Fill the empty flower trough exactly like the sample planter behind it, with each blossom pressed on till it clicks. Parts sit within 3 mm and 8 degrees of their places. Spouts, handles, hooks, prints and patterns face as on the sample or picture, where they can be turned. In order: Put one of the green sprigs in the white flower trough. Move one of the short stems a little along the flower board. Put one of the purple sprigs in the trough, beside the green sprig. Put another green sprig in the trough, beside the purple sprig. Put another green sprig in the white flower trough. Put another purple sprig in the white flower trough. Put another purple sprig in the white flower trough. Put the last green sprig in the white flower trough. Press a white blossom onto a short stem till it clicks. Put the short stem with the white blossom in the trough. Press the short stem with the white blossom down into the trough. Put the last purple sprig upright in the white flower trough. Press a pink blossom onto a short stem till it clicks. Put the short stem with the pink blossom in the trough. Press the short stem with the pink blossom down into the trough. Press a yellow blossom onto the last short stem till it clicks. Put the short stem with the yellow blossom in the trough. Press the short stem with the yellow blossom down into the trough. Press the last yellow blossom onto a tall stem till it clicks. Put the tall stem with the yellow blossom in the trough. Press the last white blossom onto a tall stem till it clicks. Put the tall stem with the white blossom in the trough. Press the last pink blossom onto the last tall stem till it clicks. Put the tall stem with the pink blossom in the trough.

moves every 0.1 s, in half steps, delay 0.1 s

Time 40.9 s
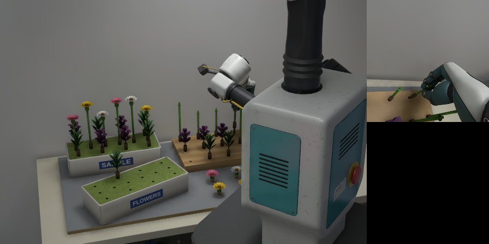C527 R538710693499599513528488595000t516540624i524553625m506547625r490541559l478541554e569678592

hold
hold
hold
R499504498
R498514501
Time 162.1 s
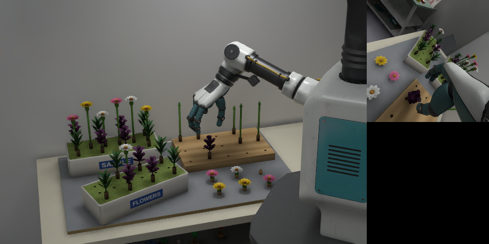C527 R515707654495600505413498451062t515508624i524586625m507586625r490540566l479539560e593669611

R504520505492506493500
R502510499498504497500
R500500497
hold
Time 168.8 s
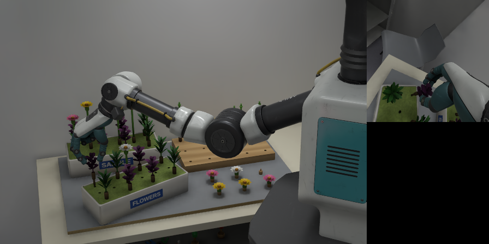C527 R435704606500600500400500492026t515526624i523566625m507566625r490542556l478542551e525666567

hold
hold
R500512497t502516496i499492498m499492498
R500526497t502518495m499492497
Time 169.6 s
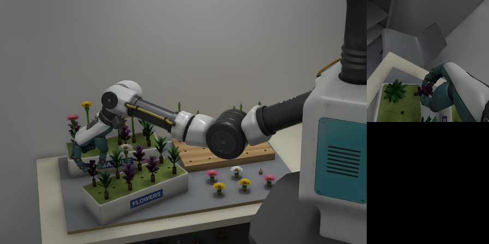C527 R435710605500600500400500493022t514527624i524564625m506565625r490543556l478542551e525667567

hold
R503502498t502514497i498494498m500493498
R503498498t501505499i499498499m500498499
Rt500499500i500501500m500501500
Rt500497500i501503500m500503500
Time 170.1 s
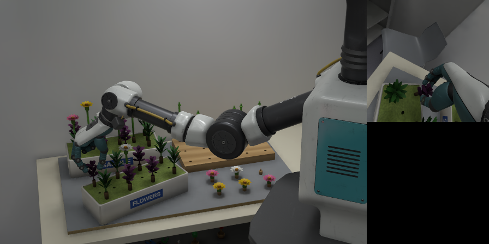C527 R435710605500600500400500493023t514526624i524564625m506565625r490543556l478542551e525667567

Rt500495500i500505500m500505500
Rt500487500i500516500m500514500r500498503l500499504
Rt501487500i499514500m500513500r500497504l500499503
Rt501493500i499509500m500508500r500499505l501498506
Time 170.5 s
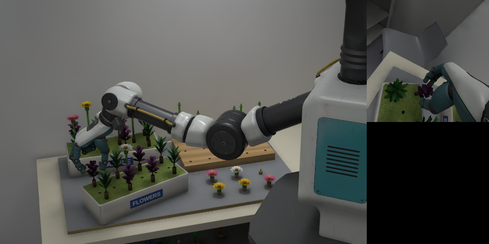C527 R435711606500600500400500493042t514517624i525575626m506575625r490542558l478541552e525667567

Rt501499500i499501500r500499503l500500503
R502486496t500504500i500497500m500497500l500500503
R500468497r500500502l500500502
R500444497500502500500r500500502
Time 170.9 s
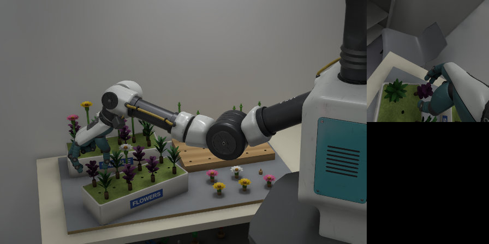C527 R435709605500600500400500493048t515515624i524578626m506578625r490540562l478540557e525667567

R500422497501504502500
R510418500501506502500r500500502l500500501
R524428509503508500500r500500502
R545450524503510500500
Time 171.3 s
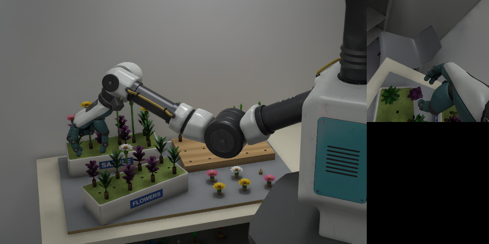C527 R436695606499600501400499496046t515516624i524577626m506577625r490540564l478540558e524666567

R566474536503512500500r500500502l501499501
R586492546503512500500
R598506552503514500500
R602512552504516502500
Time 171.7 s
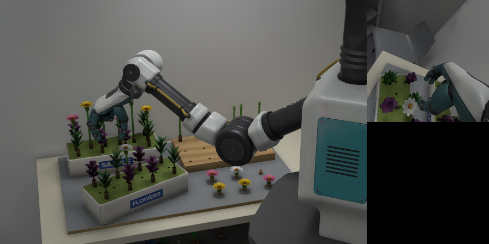C527 R450691614499600503400499504046t515516624i524577626m506577625r490540566l479539560e531673570

R604516548504518502500
R605518542504518499500
R606518536504518499500
R608518532506520501500
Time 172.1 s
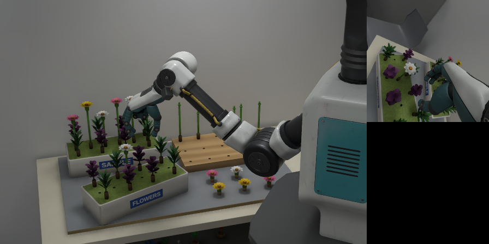C527 R472695624498600506401497517046t515516624i524577626m506577625r490540566l479539560e548685577

R612518527504520502500
R613518522504518502500
R613520516504518502500
R610528511504516502500
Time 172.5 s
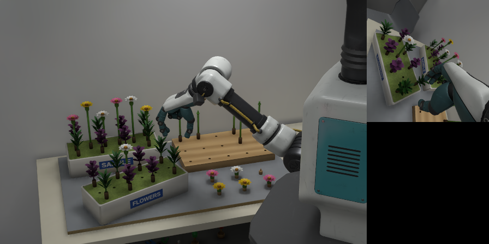C527 R495699630498599510405495530046t515516624i524577626m506577625r490540566l479539560e574692584

R601538510503516500500
R584554506503514500500
R557572503503512500500
R533584501503512500500
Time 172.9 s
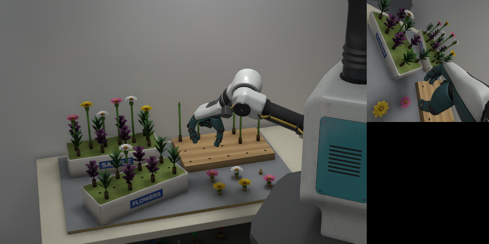C527 R514709632498599513409493540046t515516624i524577626m506577625r490540566l479539560e606688591

R512584499503510500500
R503572498503508500500
R499552498
R500530500502502499500
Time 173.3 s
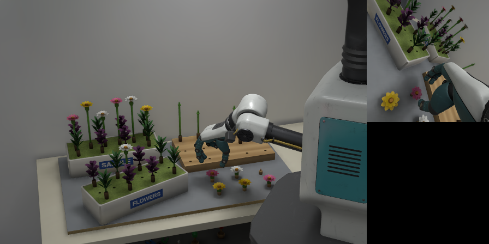C527 R517725633498599514411492546046t515516624i524577626m506577625r490540566l479539560e611693582

R499512498
hold
hold
hold
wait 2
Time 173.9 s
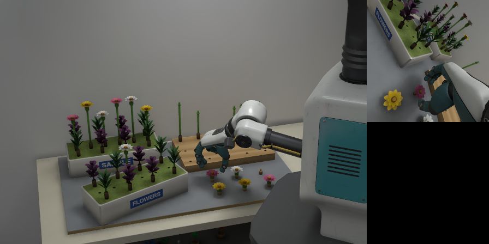C527 R517728633498599515412492546046t515516624i524577626m506577625r490540566l479539560e609695579

R497498500
hold
hold
hold
R500518497t500511500i500489500m501489500
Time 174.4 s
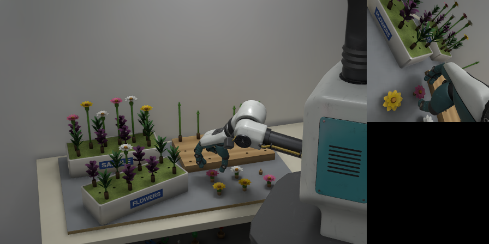C527 R517728633498599515412492546046t515516624i524577626m506577625r490540566l479539560e609695579

R502536496t500501500i500499500m501500500r500500499
R502544496t500503500i500496500m500497500r499500500
R500534497t500504500i500495500m500495500
R500520497t500504500i500494500m500495500
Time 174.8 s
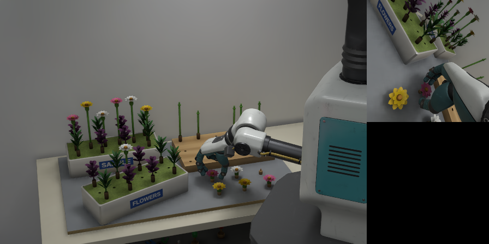C527 R517735633498599514412492546038t515520624i524573626m506573625r490540566l479539560e608697576

Rt500504500i500495500m500495500
Rt500501500m500499500
Rt500501500i500498500r500500499l500500499
Rt500503500i500499500m500499500r501500500l500501500
R499494498t500501500r500500499
R499488498t500502500r501500500l501500500
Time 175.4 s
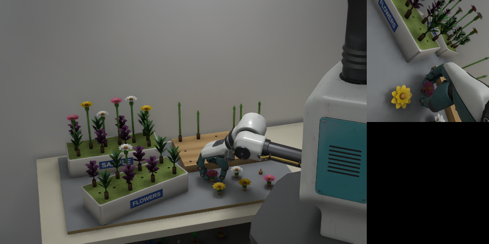C527 R517737633498599515412492546026t515525624i524566626m506567625r490540566l479539559e608697575

R499480498m500499500r500500501
R499474498r500500501l500499500
R498466507t500501500
R496454518
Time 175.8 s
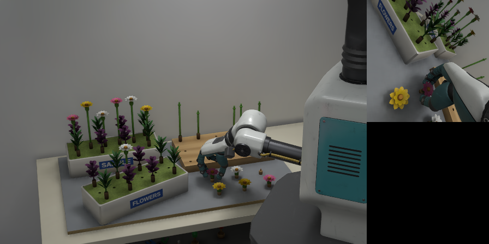C527 R517734632498599515412492546024t515527625i524566626m506566625r490540566l479539559e609697576

R493448538
R489448560
R485446578
R482446587
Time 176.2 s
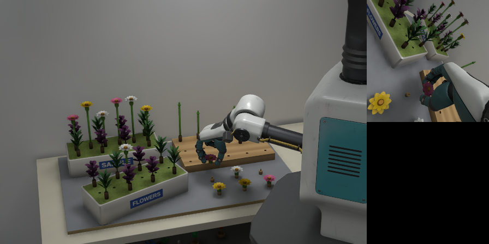C527 R516725640498599515412492546023t515527625i524566626m506566625r490540566l478539559e608692585

R482446590
R483446592
R483444592
R485446591
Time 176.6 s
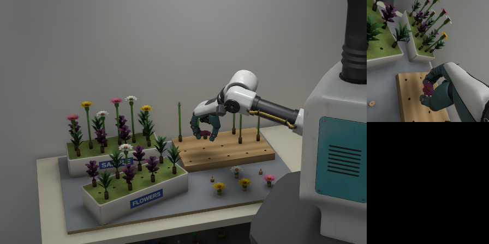C527 R512715659499599514412492546023t515527625i524566626m506566625r490540566l478539559e600683598

R485448588
R487452581501502502500
R488462568
R490476554
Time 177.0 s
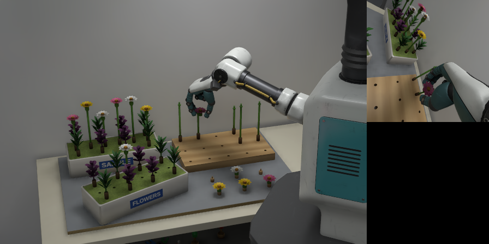C527 R509705677498599514412492546023t515527625i524566626m506566625r490540566l478539559e587676605

R493492538
R496508518
R500514503
hold
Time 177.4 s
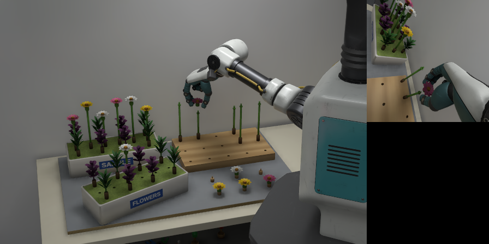C527 R508703686498599514412492547023t515527625i524566626m506566625r490540566l478539559e579672608

hold
hold
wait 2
R503496498
hold
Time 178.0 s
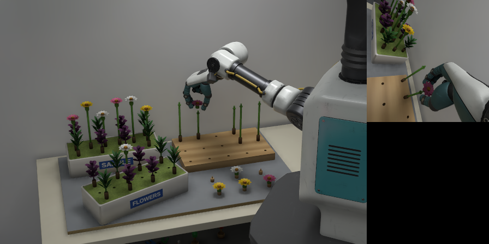C527 R508705686498599515412491547023t515527625i524566626m506566625r490540566l478539559e579673607

R503494498
hold
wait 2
R502502496
R503510498
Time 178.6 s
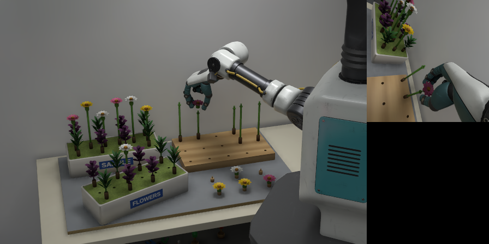C527 R508705687498599515412491547023t515527625i524566626m506566625r490540566l478539559e579672607

R502514499
R500510500
R500502500
R502498499
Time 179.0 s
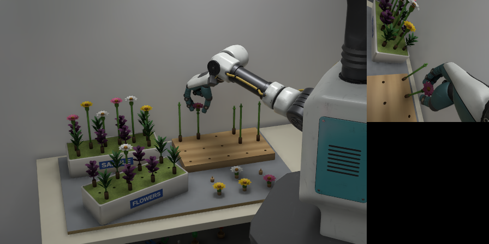C527 R508708687498599515412491547023t515527625i524566626m506566625r490540566l478539559e579673607

hold
hold
R500500497t500490500i500510500m500510500
R500502497
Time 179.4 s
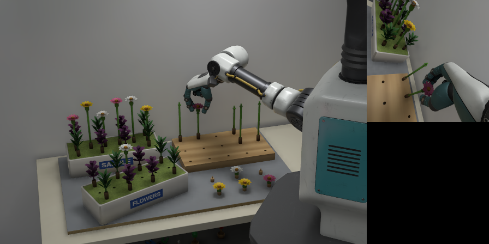C527 R508708687498599515412491547024t515527625i524566626m506566625r490540566l478539559e579673607

R500498497
R500488497
R500476497
R500466497
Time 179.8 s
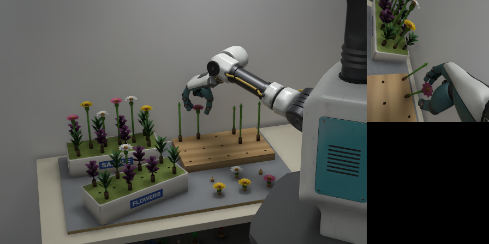C527 R508708687498599515412491547043t515518625i524576626m506576625r490540566l478539559e578673607

R504464495497500500500
R508466494496498501500
R517476490491498501500
R528488487490500503500
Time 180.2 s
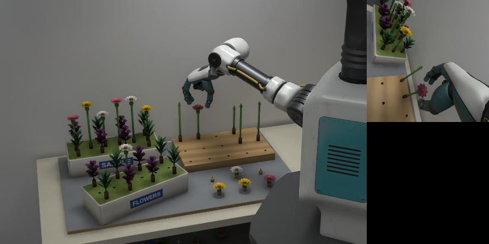C527 R509702687498599513412492546043t515518625i524576626m506576625r490540566l478539559e579671608

R529502486488500501500
R525510487488498501500
R516516491
R509518496
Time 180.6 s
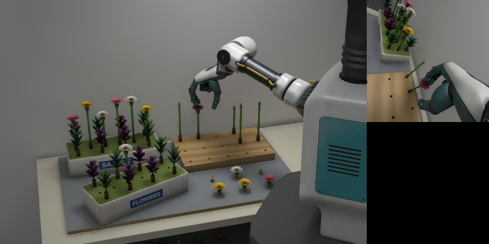C527 R514703684497600504411495546043t515518625i524576626m506576625r490540566l478539559e586670610

R504520499
R506530498
R506532498i500501500
R508534497m500501501
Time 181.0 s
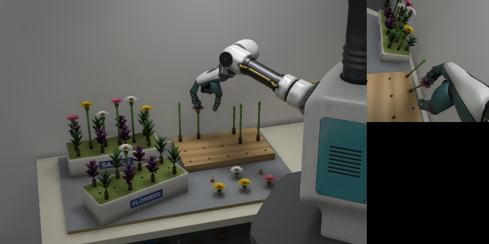C527 R514704684494600506411492546043t515517625i524575625m506575624r490540566l478539559e587670610

R506534498
R506534498495502494500
Ri499501501m500501502
R505532496
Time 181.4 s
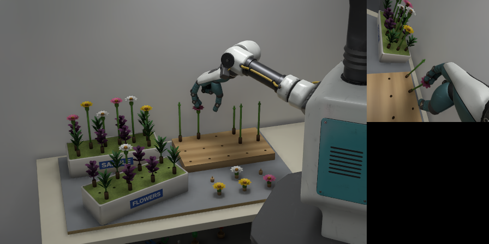C527 R515704685493600506412491546044t515517625i524576625m506576624r490540566l478539559e588670610

R501520494
R498508494m500501502
R496496495
R495488496
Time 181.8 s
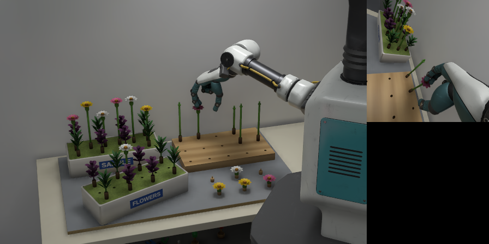C527 R514704684494600505412492546044t515517625i524577626m506576625r490540566l478539559e588670610

R483482500504500495500i500499500
R471480504509500496500
R468486506513500498500m500499499
R473496507513502498500
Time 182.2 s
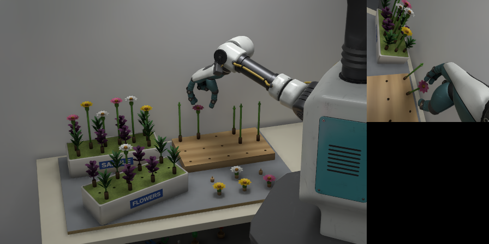C527 R510702686497600508412494546045t515517625i523576626m506577627r490540566l478539559e583670610

R486508505510502497500
R497514500507500500500
R502512496
hold
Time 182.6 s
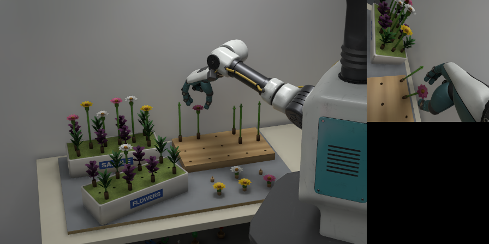C527 R508704687498599514412491546044t515517625i523576626m506576626r490540566l478539559e578672608

hold
R500510497t500506500i500494500m500494500
R500524500t500510500
R502528499t500505500i500494500m500494500
